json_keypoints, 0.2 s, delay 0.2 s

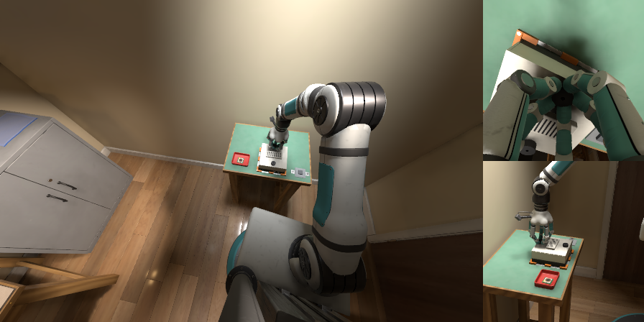R 588 194 81, 1 0 -100, -30 -95 0, 18, tips 0 -18 146, 15 -8 145, 12 12 146, -10 14 146, -17 -4 146. Camera 7 209 834, 48 16 -86, 31 -95 0
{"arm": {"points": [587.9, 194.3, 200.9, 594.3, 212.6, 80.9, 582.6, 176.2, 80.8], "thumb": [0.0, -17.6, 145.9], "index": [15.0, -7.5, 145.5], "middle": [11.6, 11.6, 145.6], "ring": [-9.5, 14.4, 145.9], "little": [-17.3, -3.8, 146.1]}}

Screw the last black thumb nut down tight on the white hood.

{"arm": {"points": [587.9, 194.3, 202.2, 595.1, 214.1, 82.3, 582.3, 174.6, 82.2], "thumb": [0.0, -19.9, 145.7], "index": [16.9, -8.9, 145.3], "middle": [13.3, 12.8, 145.4], "ring": [-9.7, 16.5, 145.7], "little": [-18.9, -3.4, 146.0]}}
